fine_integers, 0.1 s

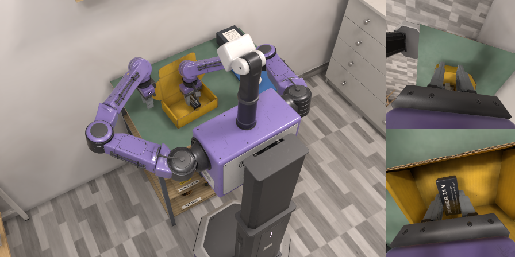R 532 -49 41, 0 0 -100, -4 100 0, 40. L 500 179 208, 1 0 -100, 100 4 1, 30. Base. Camera -555 497 1475, 53 -26 -81, -51 -86 -6
53159,-4948,4150,691,-31368,70,3960,50021,17882,20806,21747,22662,115,3000,0,0,0

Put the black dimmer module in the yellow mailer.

53142,-5001,2311,694,-31397,57,3668,49975,17866,20835,21738,22650,145,3000,0,0,-1
